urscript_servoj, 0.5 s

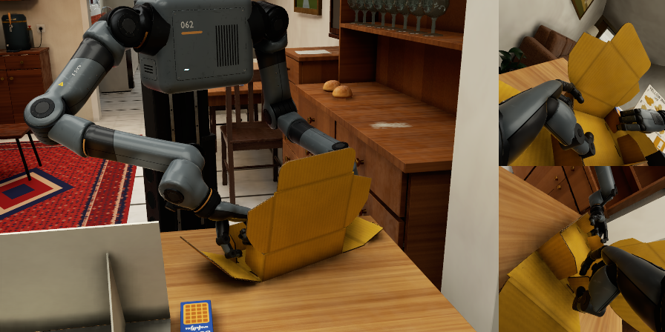R joints 14 53 -43 107 77 -39 -72, 498 -142 46, 38 11 -92, -5 99 10, 11, tips 17 27 108, 26 65 109, 6 44 74, -13 40 65. L joints -11 14 -10 98 88 -43 3, 474 69 68, 1 -97 -22, -100 -3 8, 40, tips 16 -8 116, 27 -85 118, 6 -44 75, -13 -40 66. Torso joints 763. Base. Camera 1414 -720 589, -80 52 -30, 55 84 -3
servoj([0.2488, 0.9164, -0.7444, 1.8640, 1.3467, -0.6890, -1.2595]) # right
rq_move(226) # right
set_thumb([0.017, 0.027, 0.108]) # right
set_index([0.026, 0.065, 0.109]) # right
set_middle([0.006, 0.044, 0.074]) # right
set_ring([-0.013, 0.040, 0.065]) # right
servoj([-0.1990, 0.2391, -0.1799, 1.7087, 1.5357, -0.7470, 0.0443]) # left
rq_move(150) # left
set_thumb([0.016, -0.008, 0.116]) # left
set_index([0.027, -0.085, 0.118]) # left
set_middle([0.006, -0.044, 0.075]) # left
set_ring([-0.013, -0.040, 0.066]) # left
set_torso([0.763])
set_base([0.000, 0.000, 0.0000])

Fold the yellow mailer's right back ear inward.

servoj([0.2764, 1.0878, -0.5870, 1.9877, 1.6052, -0.8874, -1.1890]) # right
rq_move(164) # right
set_thumb([0.017, 0.012, 0.112]) # right
set_index([0.027, 0.081, 0.113]) # right
set_middle([0.006, 0.044, 0.075]) # right
set_ring([-0.013, 0.040, 0.067]) # right
servoj([-0.2009, 0.2255, -0.1660, 1.6786, 1.5776, -0.7611, -0.0241]) # left
rq_move(151) # left
set_thumb([0.005, -0.008, 0.114]) # left
set_index([0.027, -0.084, 0.117]) # left
set_ring([-0.013, -0.039, 0.067]) # left
set_base([0.000, 0.000, 0.0001])
